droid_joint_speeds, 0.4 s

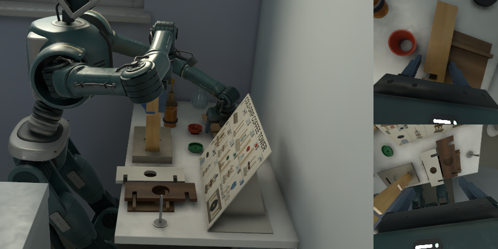R joints 108 44 -84 126 -68 97 -96, 325 -137 299, 0 0 -100, 0 -100 0, 110. L joints 70 20 -88 57 -123 99 -39, 548 251 26, -10 49 -87, 98 19 0, 69. Torso joints 372. Base. Camera 311 -1570 890, 6 90 -42, 100 -4 6

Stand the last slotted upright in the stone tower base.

[0.00, 0.00, 0.00, 0.00, 0.00, 0.00, 0.00, 0.00, 0.00, 0.00, 0.00, 0.00, 0.00, 0.00, 0.00, 0.65, 0.000, 0.000, 0.000, 0.000]
